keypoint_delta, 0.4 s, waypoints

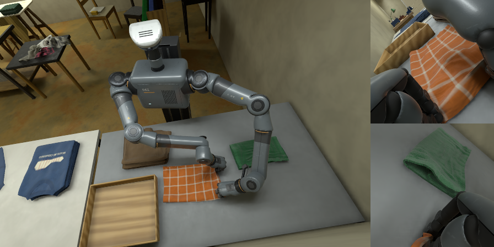R 81 981 351, -15 99 -1, 99 15 6, 0, tips 17 37 124, 24 53 125, 6 51 126, -13 47 121. L 99 982 211, -12 99 -2, 99 12 7, 0, tips 13 -45 121, 23 -46 123, 6 -51 124, -13 -48 121. Base. Camera 999, -9 82 56, 99 10 0

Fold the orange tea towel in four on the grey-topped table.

R496492498506502502506501502t505538481i498479489m500486493r499501500 L499492500499501500499501500t509472484i498516491m500511494r500499500
